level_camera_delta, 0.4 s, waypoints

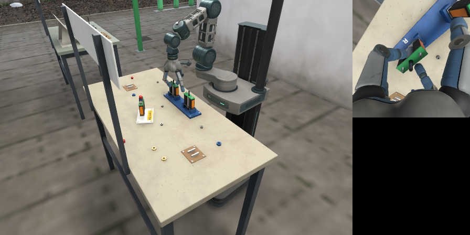R -32 623 1235, 0 100 0, -85 0 -52, 31, tips 0 -25 157, 106 0 151, 0 25 157, -107 0 151. Base. Camera 732, -1 58 81, 100 2 0

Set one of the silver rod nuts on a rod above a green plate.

R500459501500500500501t500500501i517500487m500501500r485500489
